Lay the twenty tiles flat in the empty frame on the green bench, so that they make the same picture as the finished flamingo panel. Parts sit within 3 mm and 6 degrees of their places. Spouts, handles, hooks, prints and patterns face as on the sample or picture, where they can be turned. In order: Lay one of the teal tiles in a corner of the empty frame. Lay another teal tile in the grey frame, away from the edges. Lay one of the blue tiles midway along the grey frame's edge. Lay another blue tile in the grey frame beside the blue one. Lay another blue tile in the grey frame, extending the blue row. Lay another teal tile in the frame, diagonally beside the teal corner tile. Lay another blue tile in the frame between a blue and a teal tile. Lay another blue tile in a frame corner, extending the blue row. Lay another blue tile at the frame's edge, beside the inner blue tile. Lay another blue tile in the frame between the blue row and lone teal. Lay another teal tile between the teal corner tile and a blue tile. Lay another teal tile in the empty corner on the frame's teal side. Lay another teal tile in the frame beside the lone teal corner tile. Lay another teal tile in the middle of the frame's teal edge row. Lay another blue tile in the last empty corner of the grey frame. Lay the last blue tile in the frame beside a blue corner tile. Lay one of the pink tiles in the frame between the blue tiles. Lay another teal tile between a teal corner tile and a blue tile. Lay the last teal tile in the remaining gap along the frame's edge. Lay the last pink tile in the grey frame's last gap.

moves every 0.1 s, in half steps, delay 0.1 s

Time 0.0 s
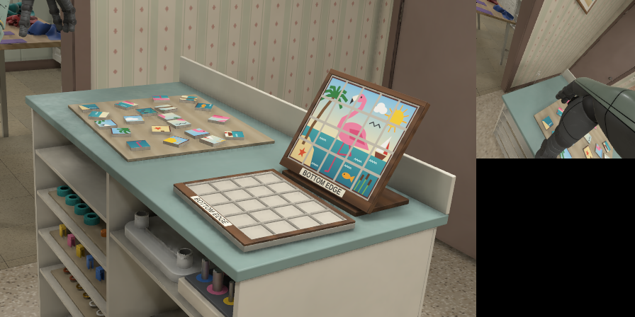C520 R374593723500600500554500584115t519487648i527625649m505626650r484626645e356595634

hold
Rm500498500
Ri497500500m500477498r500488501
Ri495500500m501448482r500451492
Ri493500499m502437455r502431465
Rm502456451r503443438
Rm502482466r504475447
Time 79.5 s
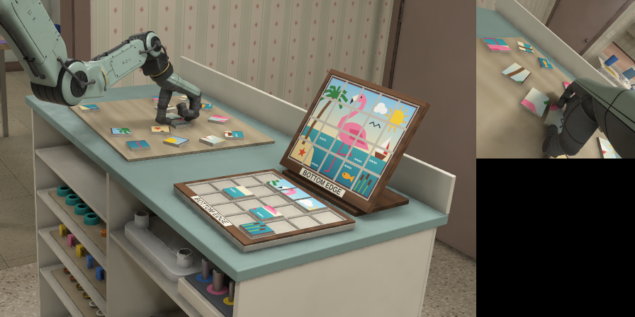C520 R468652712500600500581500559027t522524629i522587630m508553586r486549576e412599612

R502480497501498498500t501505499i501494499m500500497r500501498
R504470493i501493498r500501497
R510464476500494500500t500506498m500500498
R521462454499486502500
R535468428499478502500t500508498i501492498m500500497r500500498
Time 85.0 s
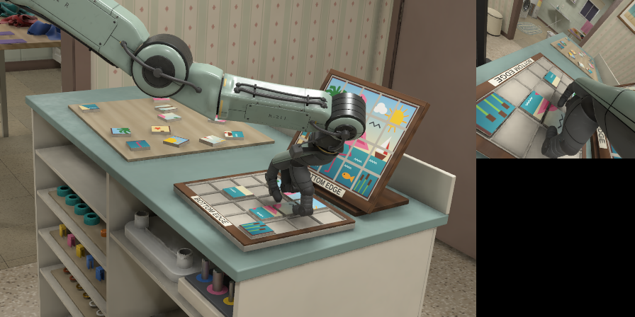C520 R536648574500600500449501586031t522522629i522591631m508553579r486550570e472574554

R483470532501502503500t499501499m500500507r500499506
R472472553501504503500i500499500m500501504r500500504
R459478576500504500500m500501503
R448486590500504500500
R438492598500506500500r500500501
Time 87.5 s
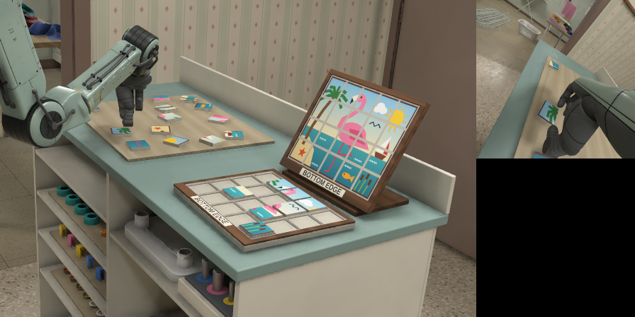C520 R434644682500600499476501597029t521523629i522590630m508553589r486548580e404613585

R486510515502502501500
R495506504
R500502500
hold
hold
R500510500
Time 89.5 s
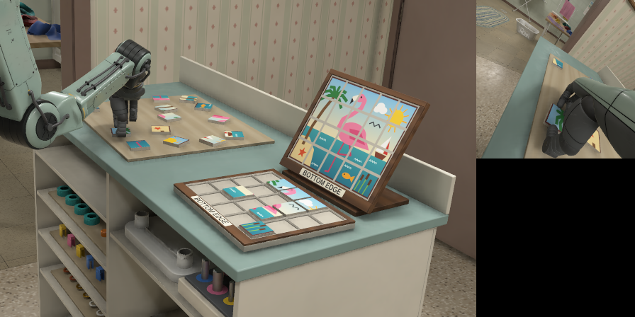C520 R432652684500600500477500597027t522524629i522588631m508553589r486548579e402614584

R501480498r500501497
R505470496500504500500i501495499m500500497r500501497
R516464489500514500500t500506498i501494498m500500497r500501497
R530464478500524500500
R545468469500538500500t501507498i501493497m500500498r500500498
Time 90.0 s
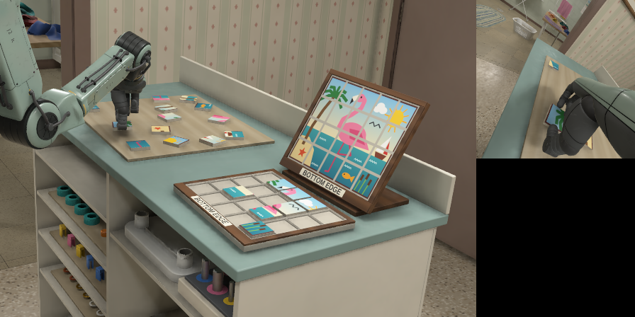C520 R434646683500600500481500598026t522525629i522588631m508553584r486550574e403614584

R560476459498552499500
R567486452498558499500t500508498i501491497m500500497r500501498
R570494451500560500500
R572500450500562500500t500510497i501490497m500500497r500501498
R573502449498562499500
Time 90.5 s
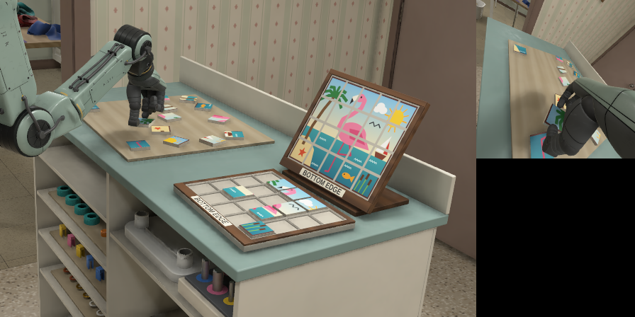C520 R452640671499600500534500594026t522525629i522588630m508553580r486551571e400616575

R573500449499562497500t501511497i502489497m500501498r500500498
R572500450499562497500
R572500450498562499500m500501498r500501498
R572500450498564499500
R573500449497564498500
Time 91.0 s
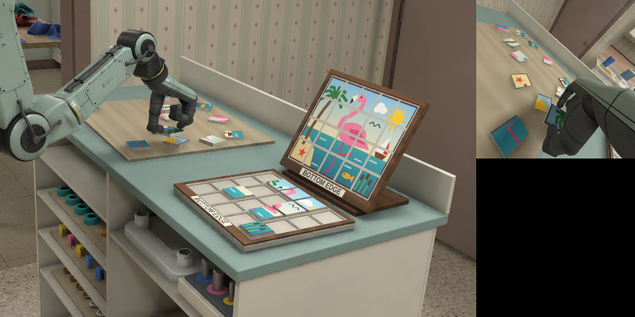C520 R472640657499600501581500559027t522525629i523588631m508554577r486551568e401616574

R573502449497562498500
R572502450498562499500
R572500450498562499500
R573500449498562499500
R573500449498562499500
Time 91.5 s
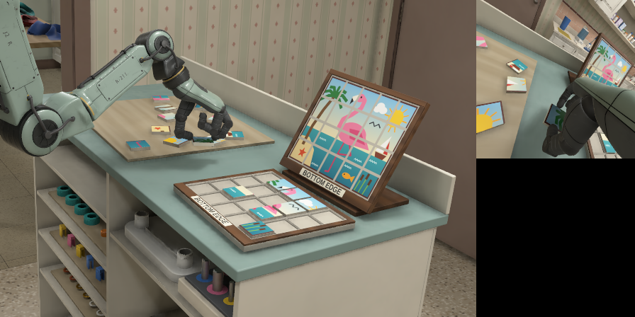C520 R490640645499600501600501509027t522525629i523587631m508554576r486552568e406615578

R572500450498562499500
R574500451498564499500
R574500451498562499500
R573504449497562501500
R570508451497560501500
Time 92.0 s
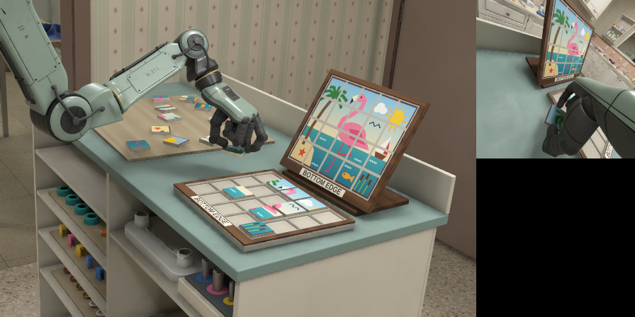C520 R512641630500600501585501447027t522525629i523587631m508554576r486552568e424607588

R565512455498556499500
R556514462498548499500
R542514469498536499500
R528512482498524499500
R513508489498512499500
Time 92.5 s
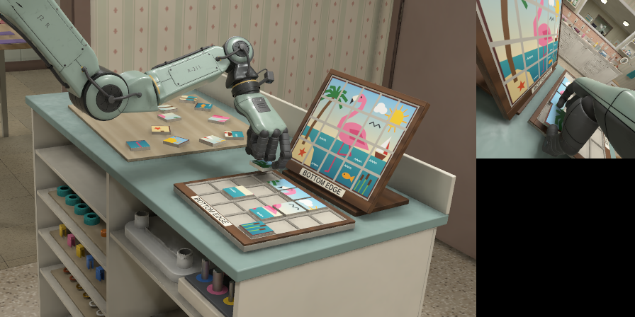C520 R527645619500600500553500415027t522525629i523587631m508554576r486552568e438597594

R505504496500504500500
hold
hold
R502508501498502499500
R502516501
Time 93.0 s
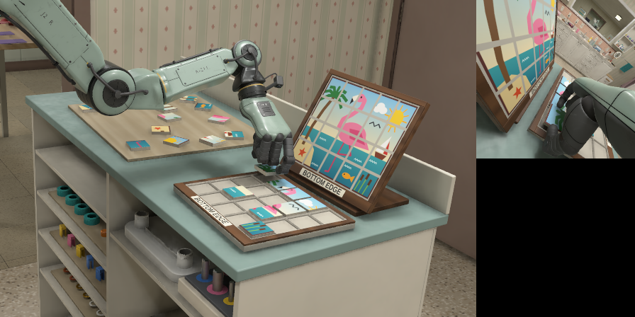C520 R528646618500600500550500413027t522525629i523587631m508554576r486552568e439596594

R499518502501502498500
R499516502
R500510500
R500506500
hold
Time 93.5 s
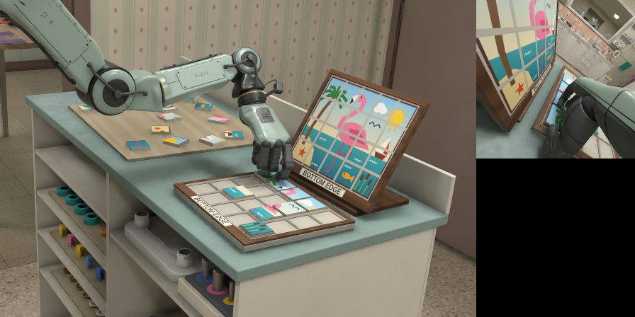C520 R528649619501600500549500413027t522525629i523587631m508554576r486552568e439596594

R500506500
hold
hold
Rt500506498i501494498
Rt499500500i500499500
Rt500499500i500501500
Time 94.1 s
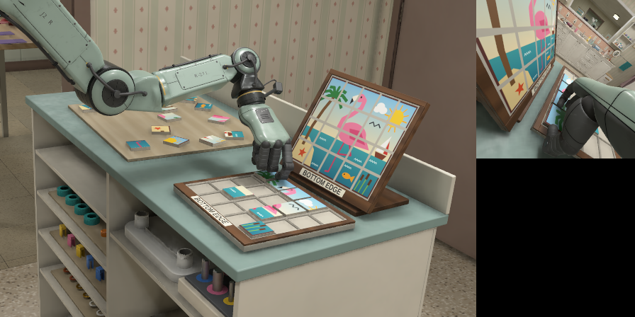C520 R528649619501600500549499413027t522525629i523588631m508554576r486552568e439597594

hold
Rt500498500i500502501
Ri500503501
R500502500
R500496500i499503501
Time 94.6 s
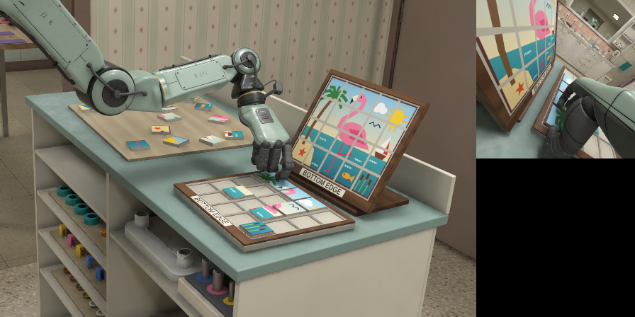C520 R528649619501600500549499413030t522523629i523588630m508554576r486552568e439597594

R500486500i499503501
R500476500m500500501r500500501
R494470510500498500500i500499500m500499506r500498505
R484468526499496502500m500498509r500497508
R474472550500492500500t500500499i500499499m500498509r500497508
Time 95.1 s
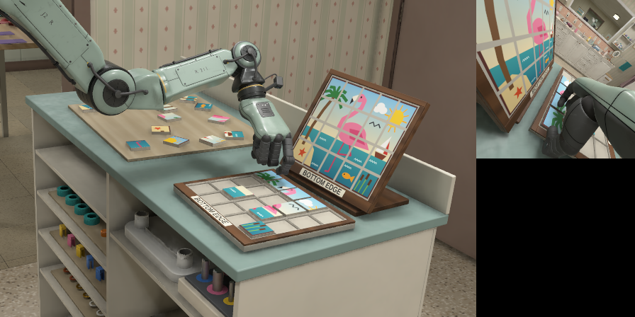C520 R528645620501600500549500413031t522522629i522591631m508554578r486551570e439596594

R463480571500488500500m500500507r500499506
R452490586500486500500
R447496594500486500500
R447500599499486502500m500500501r500500501
R448500597499484502500
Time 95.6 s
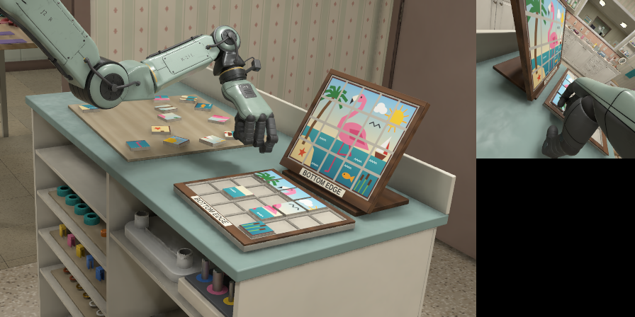C520 R515640642501600500559499420030t522523628i522590630m508553589r486549579e433594605

R448502597502484501500
R448504597502484501500
R448508593502484501500
R450510589502486501500
R459514576502488501500
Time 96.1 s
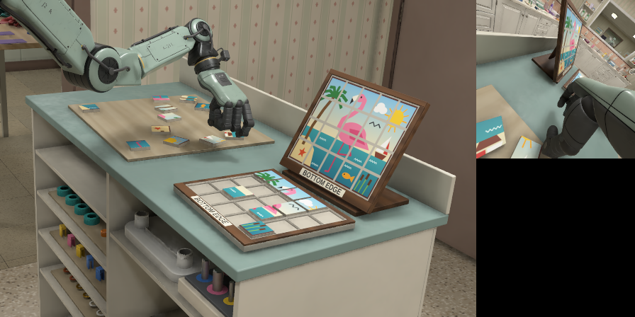C520 R501642668500600499571499429030t522523628i522590630m508553589r486548579e427589617

R469514558502490501500
R480514537
R489510519501498498500
R496506507501498498500
hold
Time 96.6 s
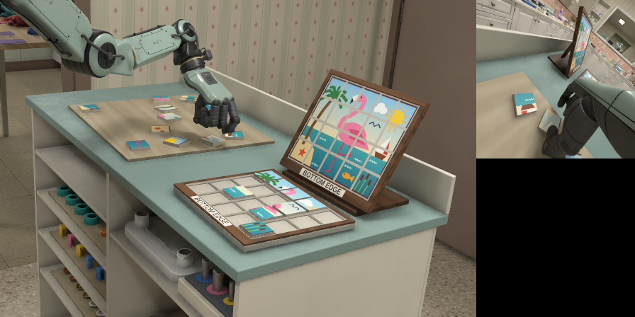C520 R494645680501600499575499434030t522523628i522590630m508553589r486548579e425585623

hold
hold
hold
R500510500
R500520500501500503500
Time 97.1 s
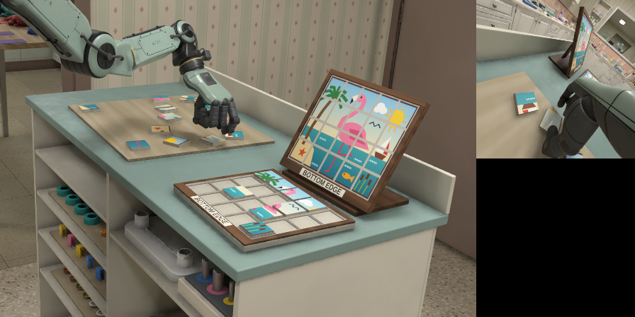C520 R494646680501600500575499434030t522523628i522590630m508553589r486548579e425585623

R500524500
R500522500
R498518499
R500512500
R500506500
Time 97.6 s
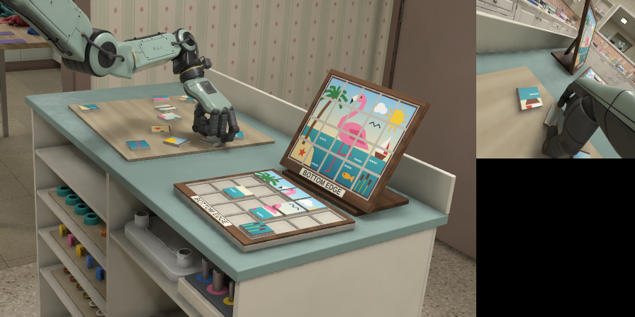C520 R494651680499600500575500434030t522523628i522590630m508553589r486548579e425585623

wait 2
Rt500503500i500497500
Rt501505500i501495500
hold
Rt500501500i500499500
Rt500505498i500495498m500500498r500500498
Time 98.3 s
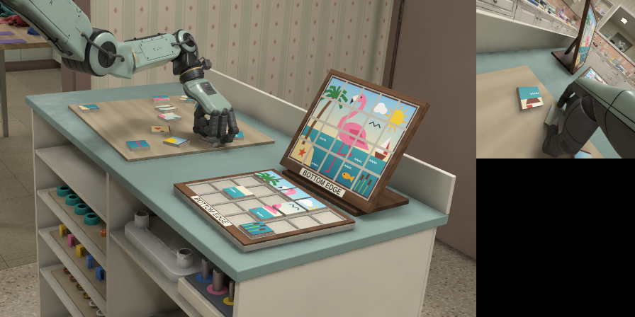C520 R494652680500600500575500434027t522524629i522588630m508553589r486548579e425585623

Rt501509497i501491497m500500496r500500496
R500498500t501510497i502490497
R500490500t501511497i502489497m500500496r500500497
R502480497500498500500m500500496r500500497
R502470492m500500496r500500497
R509466477500494500500m500500496r500501497
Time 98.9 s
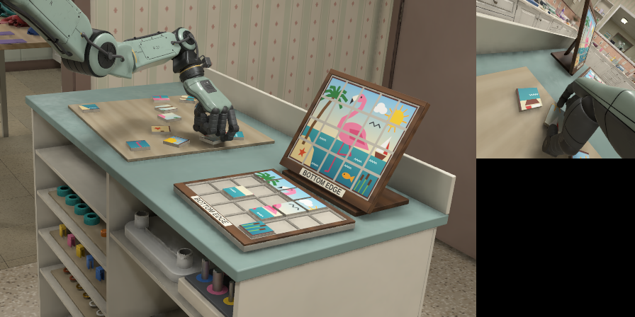C520 R494649680500600500576500435026t522525629i523588631m508553582r486549574e425586622

R519466458500486500500m500500496r500501497
R525470436500480500500
R532478421500478500500m500501497r500501497
R534486413500474500500
R539492405500470500500
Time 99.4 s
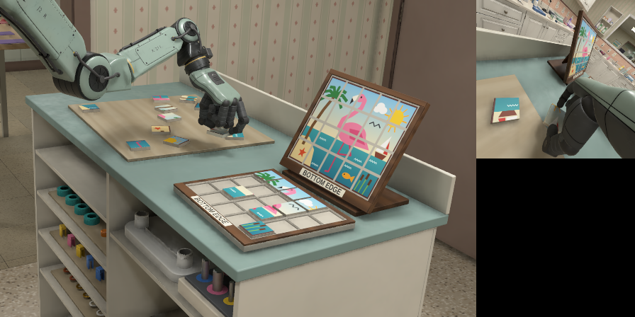C520 R501641664499600501585501448027t522525629i523588631m508553577r486550569e423599605

R543498391498468499500r500501499
R547500384498466499500
R548500379500464500500
R547500381500464500500
R549502382498464499500
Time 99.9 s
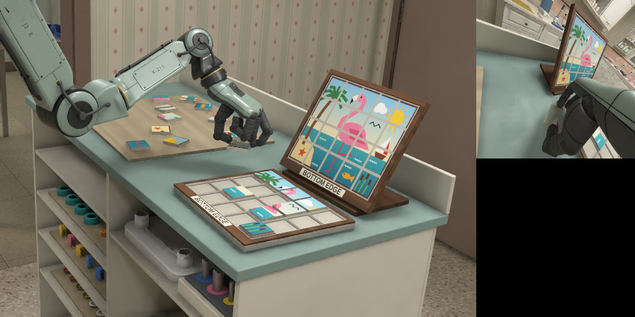C520 R513640634499600500598501478027t522525629i523588631m508554576r486551568e420610582

R547500384498464499500
R547500384500466500500
R549500382501466498500
R549500382501464498500
R547502381498464499500
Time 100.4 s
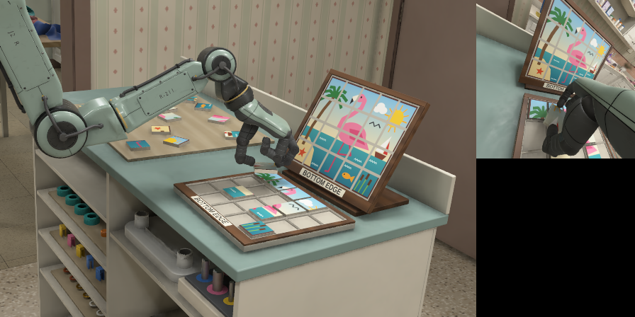C520 R527640602499600500599501512027t522525629i523588631m508554576r486551568e422612567

R547504384498464499500
R545508387498466499500
R543512395500468500500
R534516413500474500500
R526514434498482499500
